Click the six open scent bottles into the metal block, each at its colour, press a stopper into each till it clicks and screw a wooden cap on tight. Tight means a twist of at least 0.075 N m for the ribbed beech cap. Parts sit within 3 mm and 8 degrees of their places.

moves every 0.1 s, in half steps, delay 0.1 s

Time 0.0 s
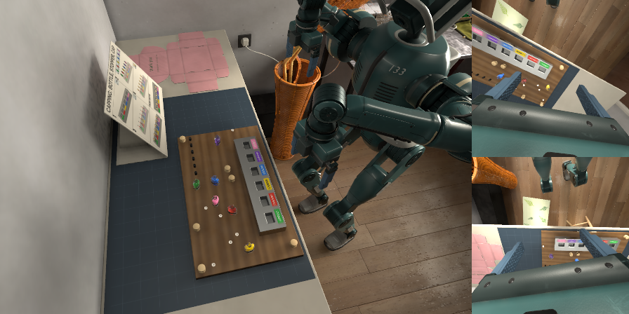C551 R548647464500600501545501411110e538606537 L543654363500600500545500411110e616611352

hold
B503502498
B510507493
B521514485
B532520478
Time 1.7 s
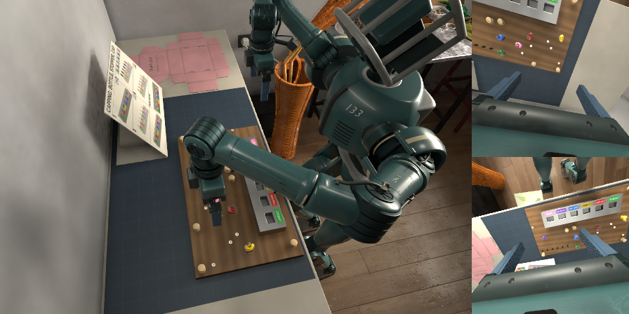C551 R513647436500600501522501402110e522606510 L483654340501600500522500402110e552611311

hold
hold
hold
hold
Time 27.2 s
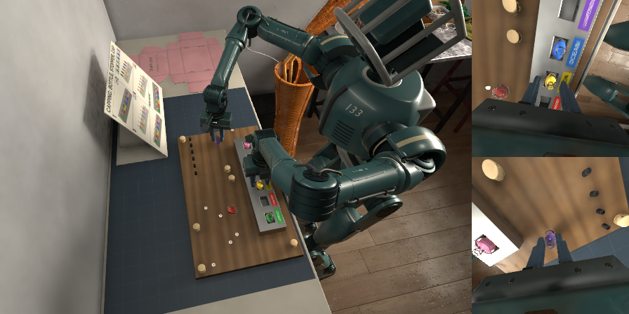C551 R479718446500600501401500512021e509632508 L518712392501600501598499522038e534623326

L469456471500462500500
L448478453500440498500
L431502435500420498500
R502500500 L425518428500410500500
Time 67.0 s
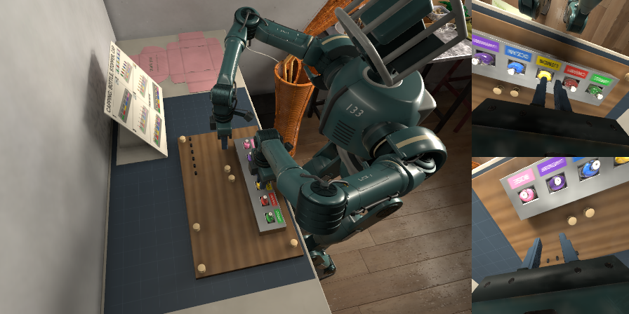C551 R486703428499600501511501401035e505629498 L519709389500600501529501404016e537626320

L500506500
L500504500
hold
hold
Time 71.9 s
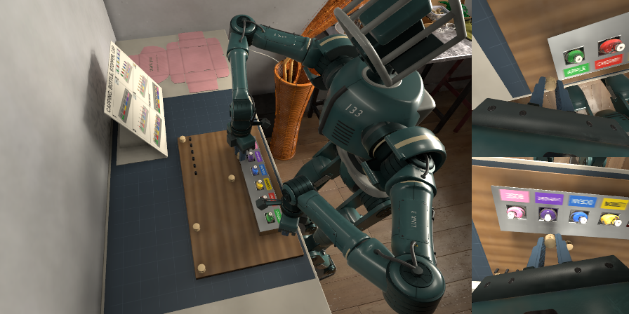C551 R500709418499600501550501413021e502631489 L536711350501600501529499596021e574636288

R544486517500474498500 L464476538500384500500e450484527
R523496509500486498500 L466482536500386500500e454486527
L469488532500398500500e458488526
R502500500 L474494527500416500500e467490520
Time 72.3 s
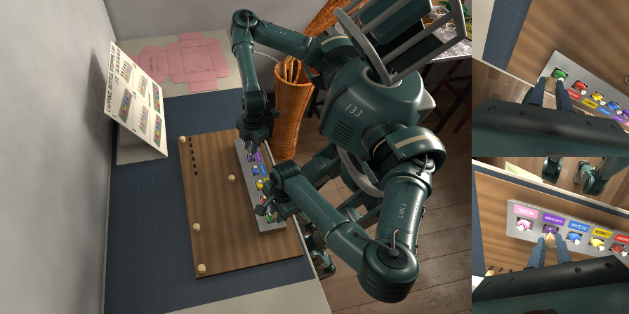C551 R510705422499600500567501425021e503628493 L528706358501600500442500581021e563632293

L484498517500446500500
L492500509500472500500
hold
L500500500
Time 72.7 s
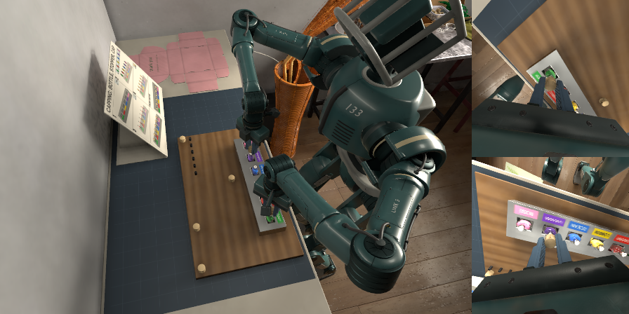C551 R510705422500600501567501425021e503628493 L524705362501600501418501557021e558631297

L500500500500500500500
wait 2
R500504500500460500500 L502504498500458500500
R500510500500420500500e498504498 L502510498500418500500
R500514500500400500500e498504498 L500514500500400500500
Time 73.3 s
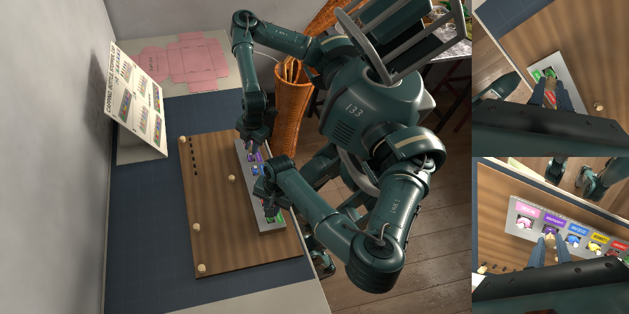C551 R510705422500600501579501439021e503629493 L525706361501600501408501539021e558631296

R500512500500406502500 L498514500500406500500
R500514500500438500500 L500514500500438500500
R500516500500484500500 L500516500500484500500
R500514500500546500500 L500514500500546500500e495500503
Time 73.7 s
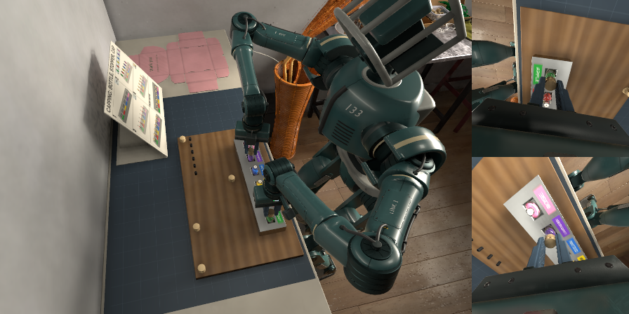C551 R510708422500600501599500488021e503630493 L525708361501600501401501487021e558633296

R498508500500594500500 L500514500500594500500e495498505
R498504500500618500500 L502514500500618500500
R500502500500622500500 L500506500500624500500
R500502500500624500500e500496498 L500504500500624500500
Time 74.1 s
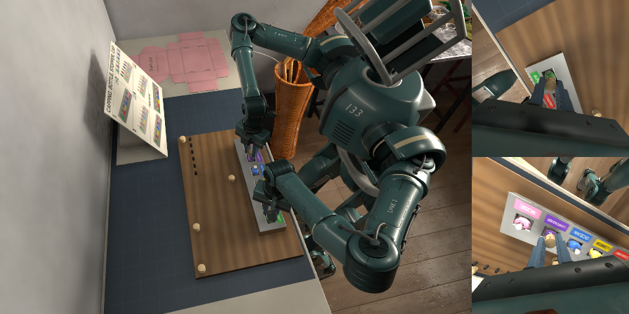C551 R510710422499600501579501438021e503631492 L525710362501600501408500540021e557632297

R500502500500624500500 L500504500500624500500
R500502500500622500500 L500504498500624500500e500496502
R500502500500622500500 L500504500500624500500
R500502500498624500500e501498496 L500504500500624500500
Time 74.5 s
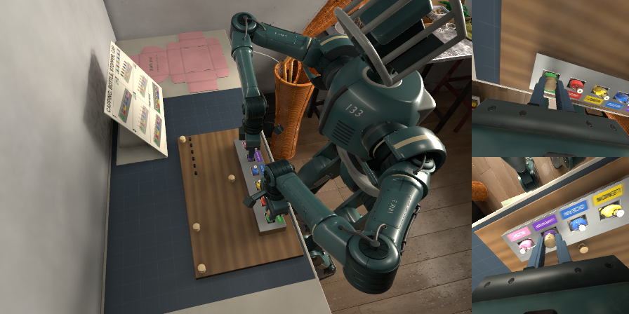C551 R510710422499600501492501400021e503630492 L525710362500600501483500599021e557633297

R500502500500624500500 L500504500500624500500
R500502500500622500500 L500504500500624500500
R500502500500622500500e500496498 L500504500500624500500
R500502500500624500500 L500504500500624498500
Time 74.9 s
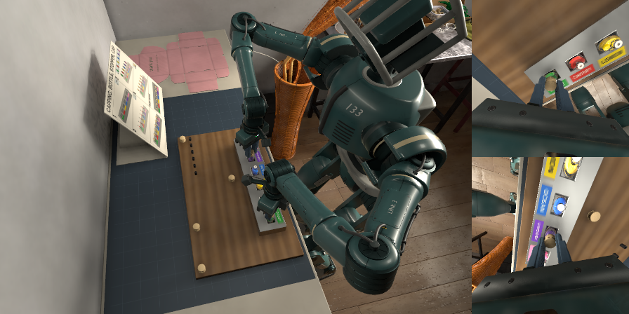C551 R510710422499600501418500443021e503630492 L525710361500600501565499576021e557633297

R500502500500624500500 L500504500500624498500e497498504
R500502500500622500500e501494496 L500504500500624500500
R500502500500622500500 L500504500500624500500
R500502500500622500500 L500504500500624500500
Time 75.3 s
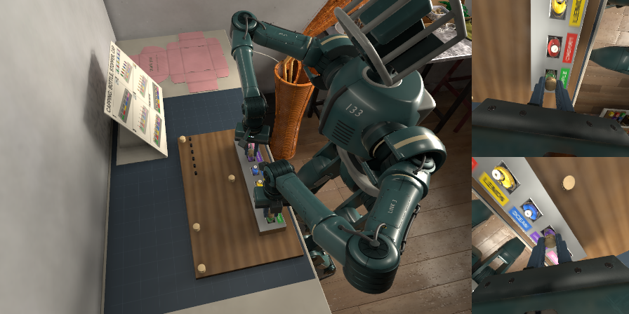C551 R510710422499600501404499527021e503629492 L525710361500600500600500498021e557633297

R500502500500622500500e501494496 L500504500500624500500
R500502500500624500500 L500504500500624500500
R500502500500624500500 L500504500500624500500e500498500
R500502500500622500500 L500504500500624500500
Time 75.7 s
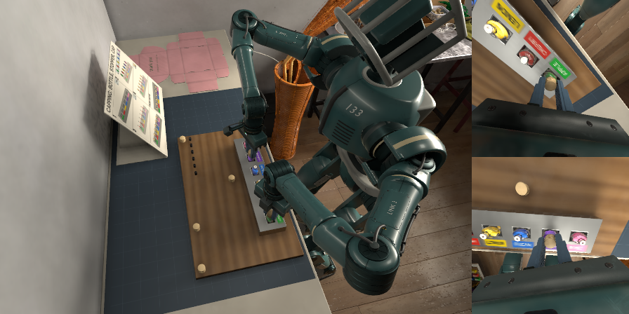C551 R510710422499600501450499587021e503628491 L525710361500600501570500429021e557634297

R500502500500622500500 L500504500500624500500
R500502500500622500500e501492494 L500504500500624500500e498500502
R500502500500622500500 L500504500498624500500
R500502500500622500500 L500504500498624500500
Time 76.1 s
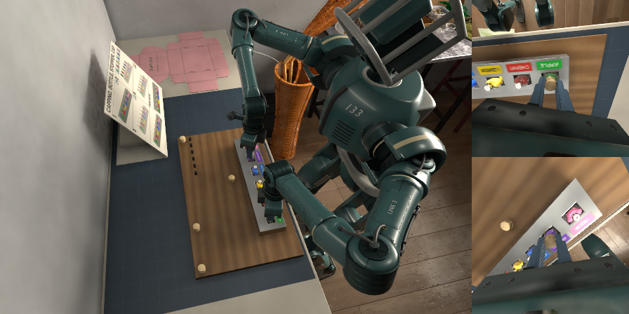C551 R510710422499600501545500590021e503627491 L525710362500600501479501402021e557634297

R500502500500616500500e501494496 L500504500500616500500
R500502500500576500500 L500504498500574500500
L500502498500530500500
hold
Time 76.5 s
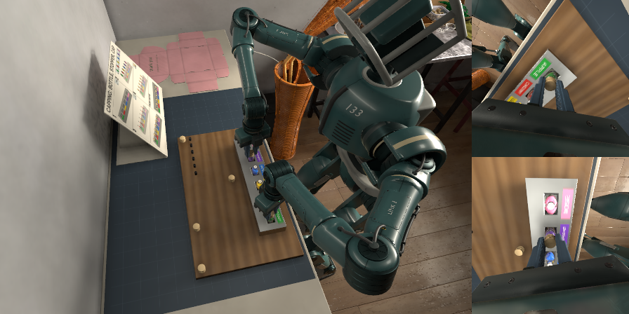C551 R510710422499600501589501545021e503625490 L525710362501600501425501434021e557634297

hold
R500502500500500500510 L500502498500500500510
R500502500500500498509 L500502498500500500509
hold
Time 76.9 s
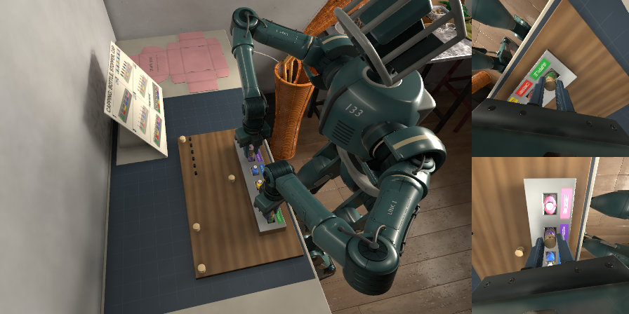C551 R510711422499600501590500543030e503625490 L525711361501600501423501436026e557634296

hold
R500500500500492502500 L500500502498492500500
R500498500500450502500 L500498502498452500500e495494505
R500498500500406500500 L500498500500406500500
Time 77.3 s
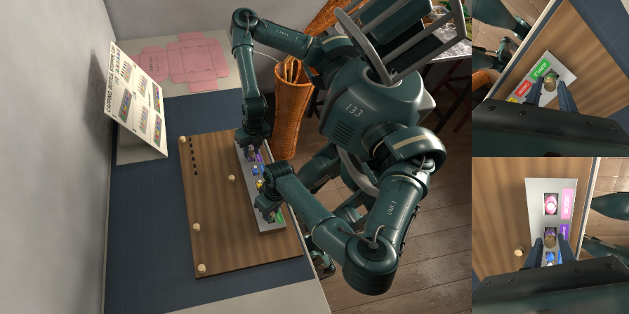C551 R510711422499600501588500548030e503626490 L525711362501600500427501432030e557634297

R498498500500382500500e500504502 L500498500500382500500e502496498
R498500500500378500500 L500500500500378500500
R500500500500376500500 L500500500500378500500
R500500500500376500500e500504502 L500500500500378500500e500498498
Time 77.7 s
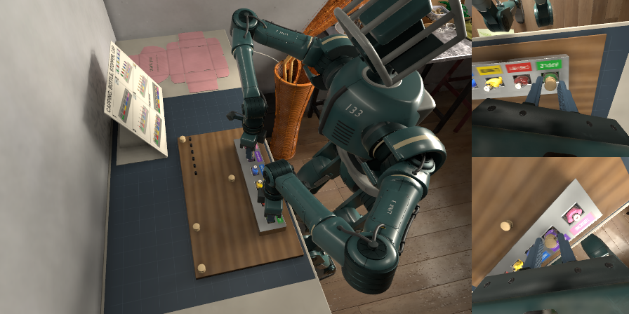C551 R510710422499600501524499597030e503626491 L525710362501600500501500400030e557633297

R500500500500376500500 L500500500500378500500
R500500500500376500500 L500500500500378500500
R500500500500376500500e500504502 L500500500500376500500e500498500
R500500500500376500500 L500500500500376500500
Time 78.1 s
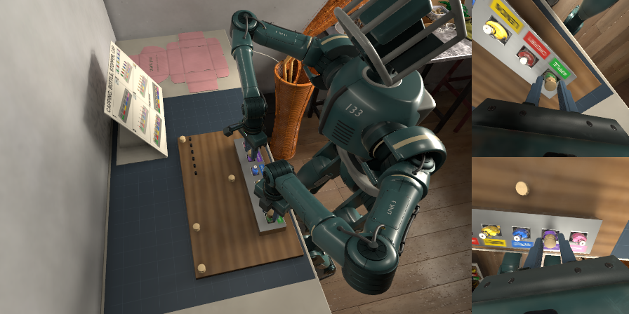C551 R510710422499600501440499580030e503628491 L525710361501600500577499437030e557634297

R500500500500376500500 L500500500500378500500
R500502500500378500500e500504502 L500502500500378500500e500498500
R500500500500378500500 L500500500500378500500
R500500500500376500500 L500500500500378500500
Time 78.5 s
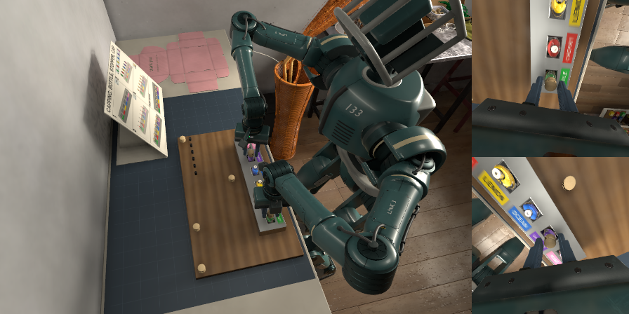C551 R510710422499600501401499515030e503629492 L525710361501600501600499508030e557634297

R500500500500376500500e500504502 L500500500500378500500e500498500
R500500500500376500500 L500500500500376500500
R500500500500378500500 L500500500500376500500
R500500500500378500500e500502500 L502500500500378500500e502498498
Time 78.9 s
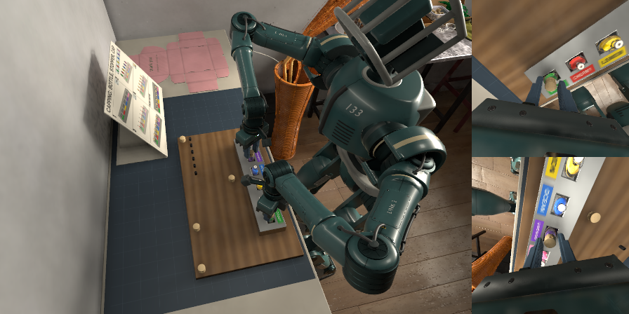C551 R510710422499600501434500425030e503630492 L525710361501600501547499588030e557633297

R500500500500376500500 L500500500498378500500
R500500500500376500500 L500500500498378500500
R500500500500376500500e500502500 L500500500500378500500e500500500
R500500500500386500470 L500500500500386500470
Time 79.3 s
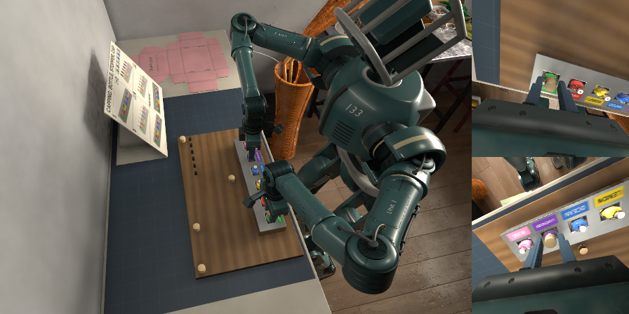C551 R510710422499600501516501401030e503631492 L525710361501600500463500593030e557633297

R500500500500426500500 L500500500500426500500
R500500500500470500500 L500500500500470500500
hold
R500500500502508500500 L500500500500508500500
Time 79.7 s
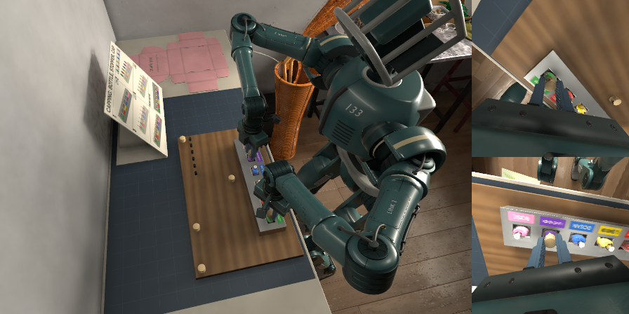C551 R510710422499600500557501418021e503631492 L525710362501600501426500568021e557633297

R500500500500550500500 L500500500500550500500
R500502500500594500500 L500502500500594500500e500494500
R500502500500616500500e500494498 L500502500500616500500
R500502500500620500500 L500502500500620500500
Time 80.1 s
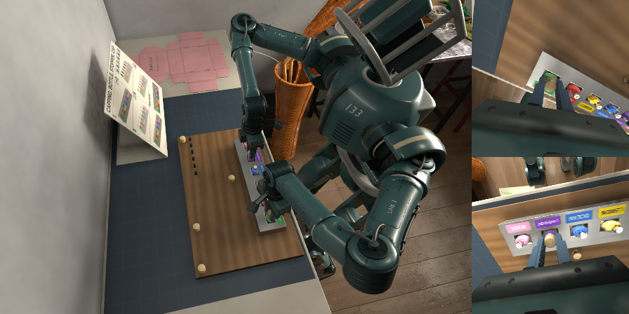C551 R510710422499600501516501401021e503631492 L525710362501600501463500593021e557633297

R500502500500622500500 L500502500500620500500
R500502500500622500500e500496498 L500502500500622500500
R500502500500622500500 L500502500500622500500
R500502500500620500500 L500502500500622500500e500498500
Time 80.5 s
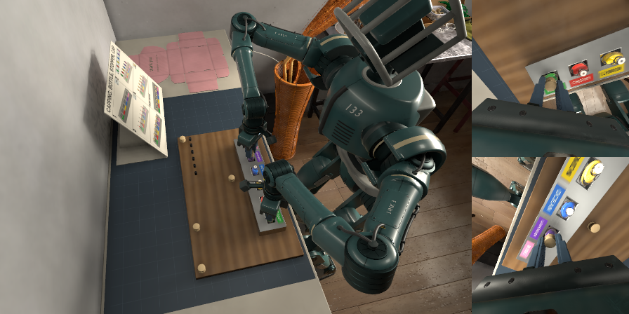C551 R510710422499600501444500417021e503630492 L525710362501600500537499593021e557633297

R500502500500620500500 L500502500500622500500
R500502500500620500500 L500502500500620500500
R500502500500622500500e500494498 L500502500500620500500e500500500
R500502500500622500500 L500502500500622500500
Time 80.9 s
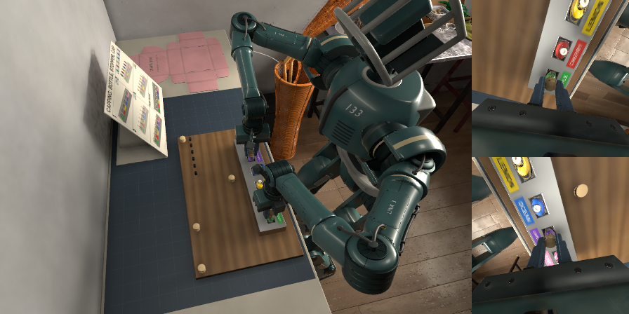C551 R510710422499600501400499500021e503630492 L525711362500600500598500522021e557634297

R500502500500622500500 L500502500500622498500
R500502500500620500500e500494498 L500502500500620498500e500498500
R500502500500620500500 L500502500500620500500
R500502500500622500500 L500502500500622500500
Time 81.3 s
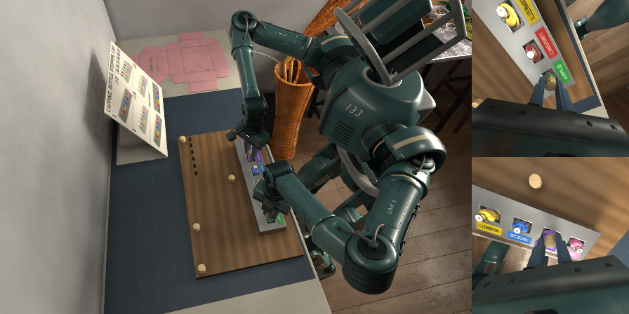C551 R510710422499600501435499576021e503628491 L525711362501600501580500440021e557633297

R500502500500622500500 L500502500500622500500
R500502500500622500500e500492498 L500500500500622500500e500498500
R500502500500620500500 L500500500500620500500
R500502500500622500500 L500502500500622500500
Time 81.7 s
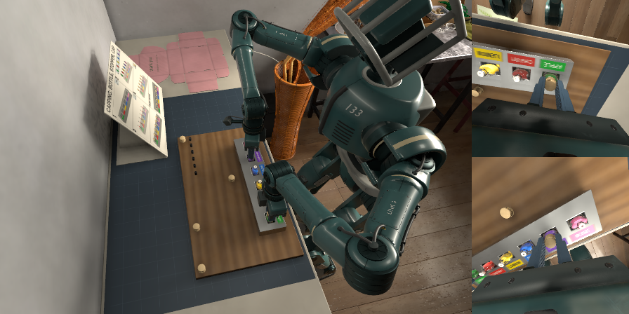C551 R510711422499600501517499599021e503628491 L525711362500600501505501400021e557634297

R500502500500622500500 L500502500500622500500e500500500
R498500500500616500500 L500500500500614500500
R498500500500576500500e501494494 L500500500498574500500
L500500500500530500500
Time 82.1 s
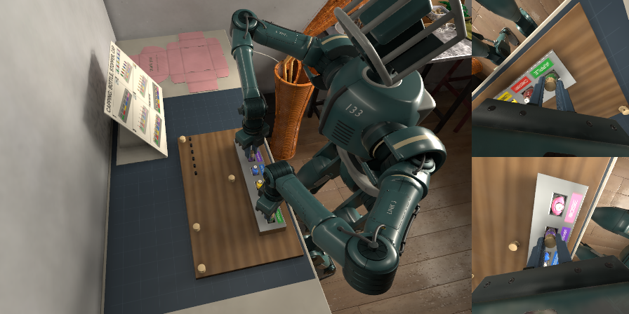C551 R510711422499600501579500562021e503627491 L525711361501600501437501422022e557634297

L500500500500508500500
hold
R500500500
R500500500500502500514 L500500500500502500514
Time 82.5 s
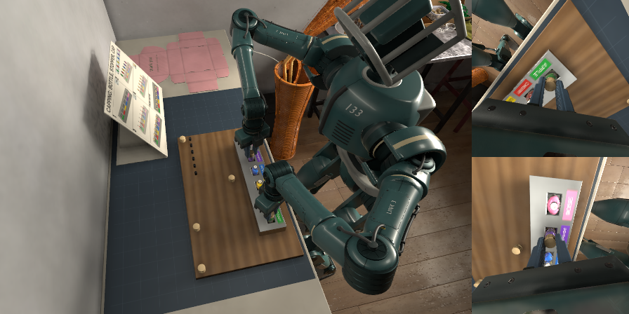C551 R510711422500600501586500552021e503626490 L525711361501600501427501431021e557634297

hold
hold
L500500500500500500500
R500498500 L500498500
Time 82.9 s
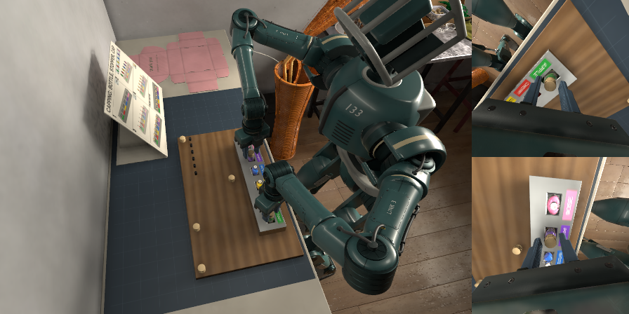C551 R510711422500600501586500551035e503626490 L525711361501600501427501432035e557634297

R500490500 L500488500
R498478500 L498472500
R497460495500494500500 L491454494500494500500
R490450490500486500500 L480444486500486500500
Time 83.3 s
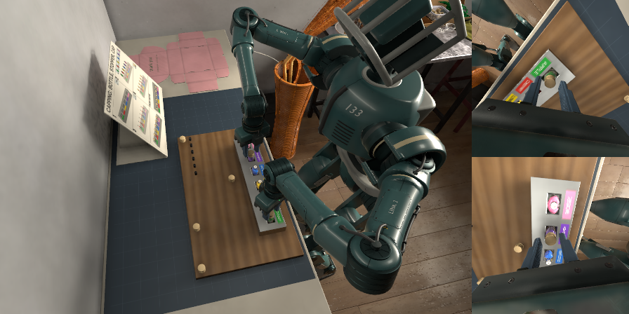C551 R510708422500600501586500551035e503625491 L524707361501600501427501432035e557633297

R475464472500466500500 L456456467500468500500e513478496
R462490458500444500500 L431480449500452500500e506488499
R448518443500426500500 L411504435500440500500
R443536438500420500500 L404520432500436500500
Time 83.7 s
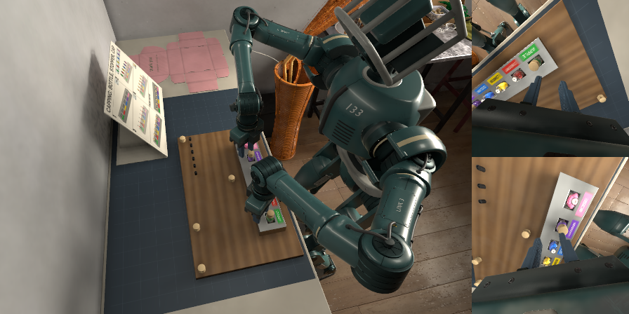C551 R504702415499600501567500574035e503623488 L514700354501600501447501415035e560629296

R447540440500424500500 L402528429500432500500
R457536450500436502500 L402530427500432500500
R472524468500458502500 L401530427498432502500
R487512485498478502500 L402530429498434502500e457516532
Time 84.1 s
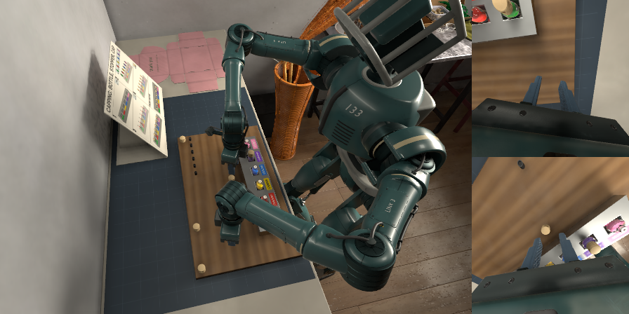C551 R494710404499600502523499597035e500631476 L493705339501600501493501400035e555633298

R495504495e501494496 L413526437500440502500
Re501494496 L427520448500450502500
L454514466500468502500
L475510483498484502500
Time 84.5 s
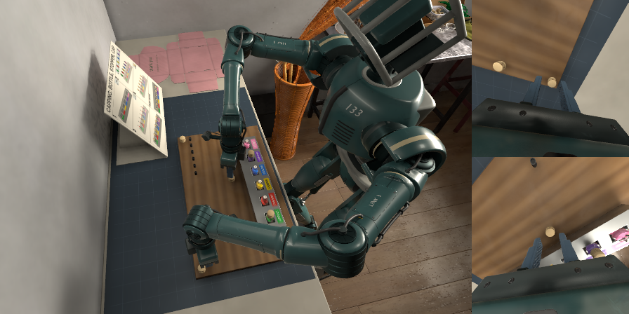C551 R493711403499600501518499598035e499632474 L476710327501600501533501405035e547636305

L491504494498494502500
hold
L500500500500500500500
hold
hold
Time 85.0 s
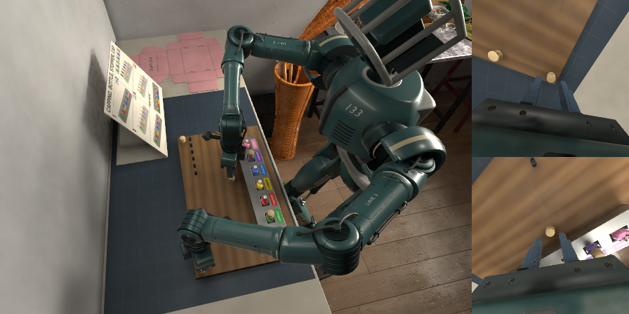C551 R493711403499600501518500598035e499632474 L474711325500600500537500407035e545638306

hold
hold
R500522500500480500500 L493524494500514500500
R500544498502464500500 L488546489500526500500
R500554498502470498500 L492554490500522500500
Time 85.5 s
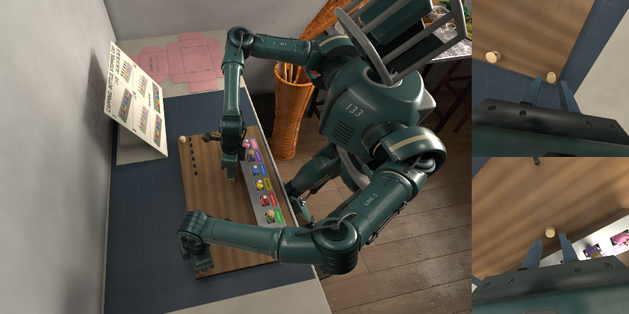C551 R493712403499600500513500599035e499633474 L474712325500600500534500406035e544639307

R498544500 L497544495
R500530502 L500528500
R500518500498500502465 L500518502500500500465
L500508500
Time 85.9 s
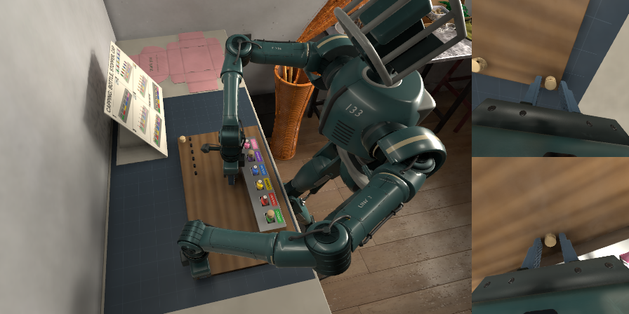C551 R493721403500600501500499600034e499638472 L473722324500600500524500403035e543644308

R500504500 L500504500
hold
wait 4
R500500500
R501492504500492500500 L502492502500494500500
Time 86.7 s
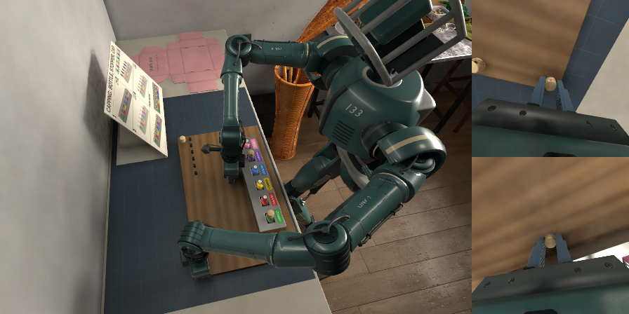C551 R493722403499600501500499600021e498639472 L473723324500600500524500403021e543644308

R502482509500478500500 L507484507500486500500
R507470518500448500500 L517474518500464500500
R511466525500420500500 L529472530500438500500
R514464531500400500500 L538476542500414500500
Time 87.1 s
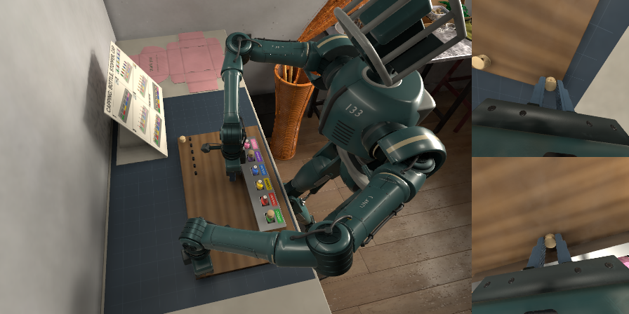C551 R493719405499600501482499598021e499637474 L474720326500600500536500407021e544642307

R513464535502390500500 L545484550500400500500e517468487
R515466538502384498500 L547486552502394500500e514466491
R515468538500382498500 L549486553502392500500
R515470538500382498500e510486541 L549486553500392498500
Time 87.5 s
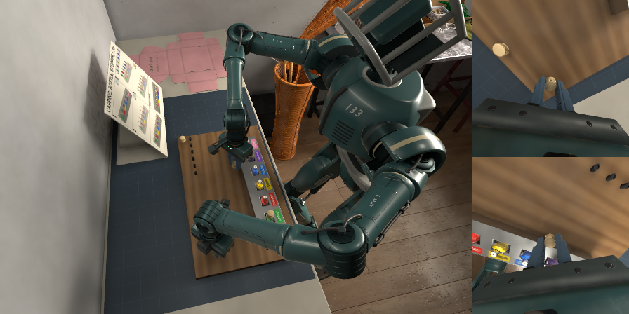C551 R496711411499600501419499558021e500634483 L483716335500600500586500450021e547636304

R515472538500382500500e512484541 L549486553500392498500
R515476538500382500500e512488539 L548486555502390500500
R515484538500382500500e512496539 L549486553502390500500
R515492538500382500500e512500539 L549486553500390498500
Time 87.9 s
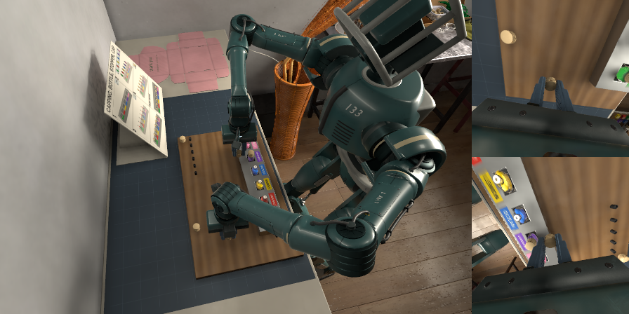C551 R499706419499600501403500477021e502631492 L493713346500600500597500525021e549630303

R515498538500382500500 L547486552500392498500
R515500538502382500500 L546486554500392500500
R515502538502382500500 L548486555500392500500
R515502536500382500500e515504536 L548486555500390498500e494468519
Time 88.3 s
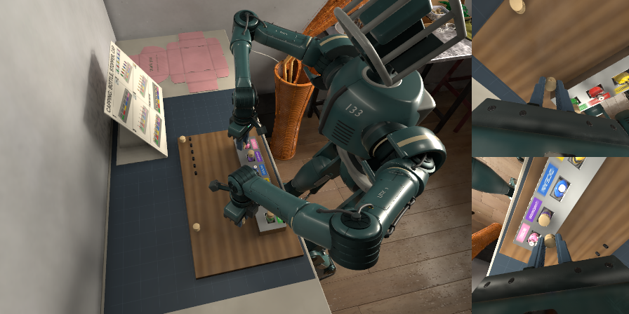C551 R503705427499600501453500412021e505632500 L503710357500600500552499585021e550625305

R515500536500384498500e517502536 L547486552500390500500e491466523
R514500533502396498500e516502532 L549488553500392500500e491464525
R511500527502414500500e513504525 L547488552500394500500e488468528
R507502518500444500500e509502516 L541490547502404498500e490472529
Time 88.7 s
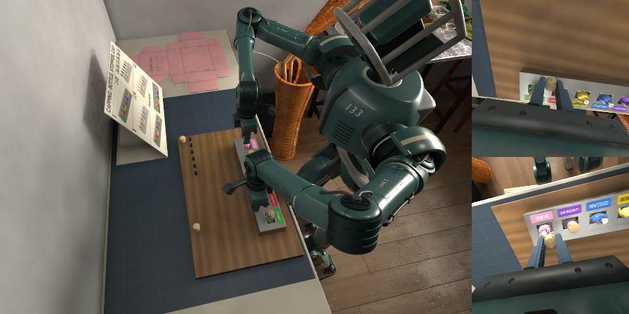C551 R506705435500600501531501405021e508633507 L514707368500600500477500597021e548619310

R502500509500472500500 L535492538502420498500
L524496523500448500500
R500500500500498500500 L510498512500474500500
R500500500 L503500505
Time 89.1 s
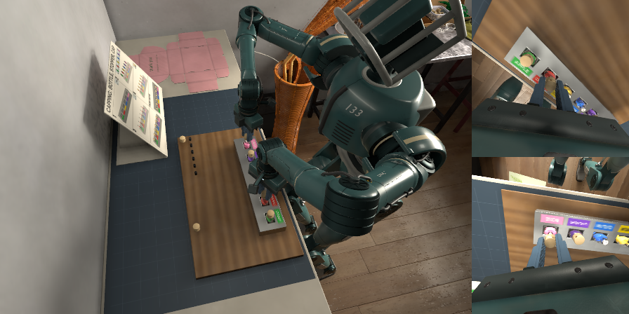C551 R507705437500600501555501417021e510633510 L521705376501600500429500570021e546613315

hold
L500502500500500500500
hold
L500500500
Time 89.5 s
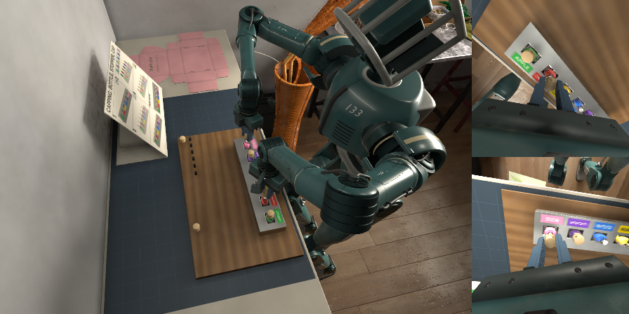C551 R507705437500600501555501417021e510633510 L521705377501600501426500567021e546613315

hold
hold
R500506500500458500500 L500504500500456500500
R500510500500418500500 L500510500500414500500
R500512500500400500500 L500512500500394500500
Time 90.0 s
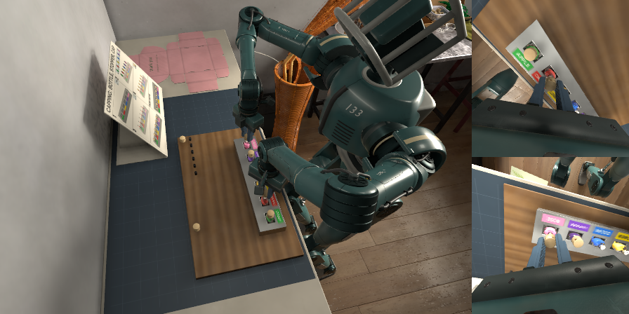C551 R507705437500600501570501429021e510633510 L521706377501600501414500551021e546613315

R500514500500404500500e498504498 L498512500500400500500e497486516
R500516500500438500500 L500516500500436500500
R500516500500484500500 L500516500500484500500
R500512500500546500500 L500514500500546500500
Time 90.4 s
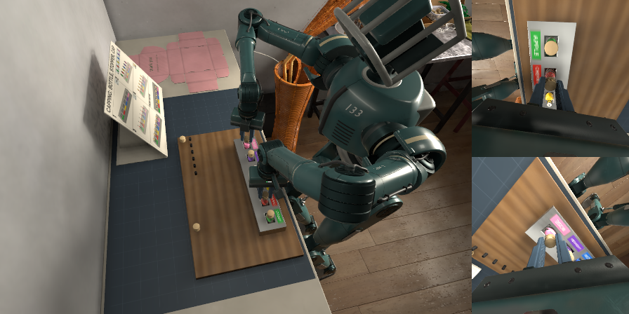C551 R507708437500600501597500475021e509635510 L521708377500600500400500497021e545611318

R500508500500594500500 L500514498500594498500
R500504500500618500500e500500500 L500506500500618500500
R500504500500622500500 L500504500500622500500
R500504500500624500500 L500504500500624500500e497514493
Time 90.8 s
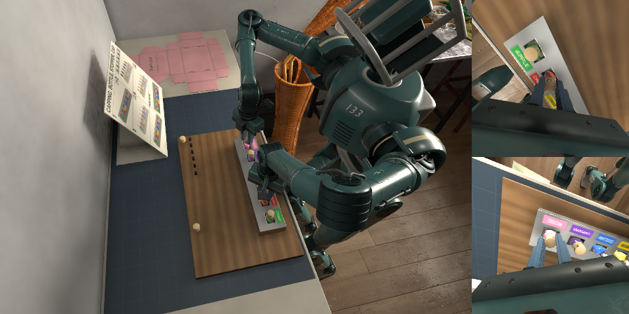C551 R507709437500600501562501422021e509636509 L521710377500600501419500558021e544615317

R500504500500624500500 L500504500500624500500
R500504500500624500500 L500504500500624500500
R500504500500624500500e500502500 L500504500500624500500
R500504500500624500500 L500504500500624500500
